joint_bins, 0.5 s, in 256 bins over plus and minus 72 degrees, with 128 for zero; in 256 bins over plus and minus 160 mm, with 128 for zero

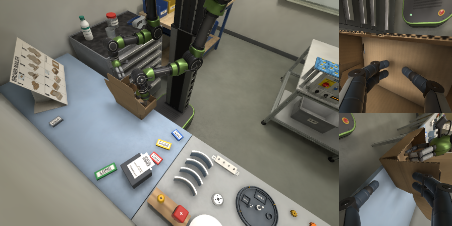R joints 13 -14 112 11 -96 -76, 418 -170 934, 34 70 -63, 28 56 78, 69, tips 0 -44 145, 12 43 146, -12 42 147. L joints -27 5 90 -14 -100 -65, 451 2 878, 1 -42 -91, 2 91 -42, 26, tips 0 22 146, 12 -21 146, -12 -21 146. Torso joints 750. Base. Camera 895 521 1711, -49 -29 -82, -59 80 7

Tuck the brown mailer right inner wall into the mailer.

108 146 113 116 122 116 142 128 128 128 128 127 128 128 128 128 128 128 128 128 128 128 102 128 128 128 128 128 128 128 128 128 128 128 128 128
